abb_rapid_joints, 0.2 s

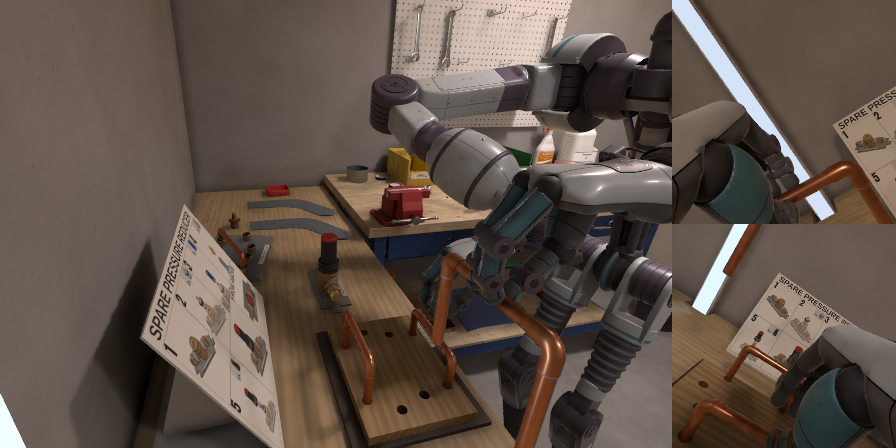R joints 96 21 -116 123 17 -101 121, 586 39 987, 39 -7 -92, 90 -17 40, 23, tips 21 36 154, 34 80 155, 9 79 155. L joints 72 64 -59 120 31 -52 57, 736 253 1202, 49 -9 -87, -85 14 -50, 10, tips 21 -42 153, 33 -72 155, 8 -72 154. Torso joints 551. Base. Camera 1013 455 1394, -40 -82 -40, -91 42 3
T_ROB_R: MoveAbsJ [95.6,20.9,-115.6,122.6,17.4,-101.5,121.3], vmax, fine, tool0;
T_ROB_R: g_MoveTo 23.2;
T_ROB_R: Set_thumb [21.3,36.2,153.7];
T_ROB_R: Set_index [34.1,80.1,154.6];
T_ROB_R: Set_middle [8.5,79.4,154.6];
T_ROB_L: MoveAbsJ [72.3,64.4,-59.5,120.0,30.8,-52.4,56.6], vmax, fine, tool0;
T_ROB_L: g_MoveTo 9.8;
T_ROB_L: Set_thumb [20.6,-41.8,153.0];
T_ROB_L: Set_index [33.0,-71.6,154.7];
T_ROB_L: Set_middle [8.4,-72.4,153.8];
Set_torso [551.3];
Set_base [0.0,0.0,0.0];

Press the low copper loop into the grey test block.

T_ROB_R: MoveAbsJ [95.1,20.8,-116.3,121.9,16.6,-101.0,121.6], vmax, fine, tool0;
T_ROB_R: g_MoveTo 23.6;
T_ROB_R: Set_thumb [21.5,36.2,153.7];
T_ROB_R: Set_middle [8.5,79.8,154.5];
T_ROB_L: MoveAbsJ [72.3,64.5,-59.4,120.2,30.9,-52.4,56.7], vmax, fine, tool0;
T_ROB_L: g_MoveTo 0.0;
T_ROB_L: Set_thumb [23.2,-62.9,146.0];
T_ROB_L: Set_index [31.1,-59.9,150.5];
T_ROB_L: Set_middle [7.9,-64.0,150.1];
Set_base [-0.1,0.0,0.0];
